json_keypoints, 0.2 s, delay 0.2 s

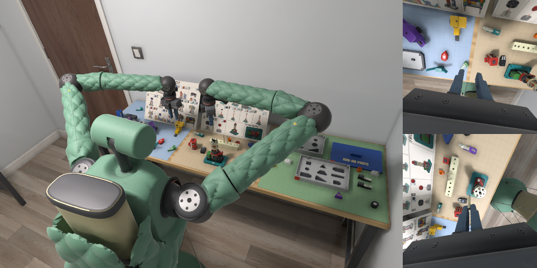R 593 -123 244, 1 0 -100, -90 -43 -1, 5. L 637 122 212, 0 0 -100, -16 -99 0, 27. Camera -435 -554 1058, 71 34 -62, 36 -93 -10
{"right": {"points": [591.9, -123.3, 363.7, 604.6, -117.8, 243.8, 581.6, -128.8, 243.6]}, "left": {"points": [637.4, 122.3, 331.8, 633.6, 99.0, 211.8, 641.1, 145.3, 211.7]}}

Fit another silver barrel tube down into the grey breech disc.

{"right": {"points": [552.9, -123.2, 366.0, 562.5, -118.9, 246.0, 544.5, -127.6, 245.9]}, "left": {"points": [636.6, 122.4, 332.2, 632.9, 99.1, 212.2, 640.3, 145.5, 212.2]}}
